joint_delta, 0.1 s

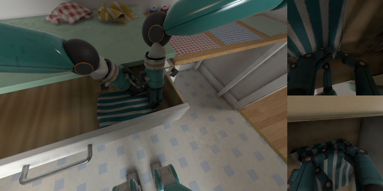R joints 62 38 -84 89 80 -69 -116, 350 -109 695, -24 7 -97, -97 0 24, 9, tips 0 -14 146, 12 13 146, -12 12 146. L joints 69 27 -95 84 59 -27 -100, 428 -73 708, 18 -54 -82, 98 -1 22, 10, tips 0 14 145, 12 -13 147, -12 -13 146. Torso joints 487. Base. Head -17 57. Camera 174 -21 1031, 52 -16 -84, -30 -95 0

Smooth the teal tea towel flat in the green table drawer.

R499498499495500501497508t500493502i500501500m500500500 L500509505519488491512500t500500500i500500499m500500500 E500499
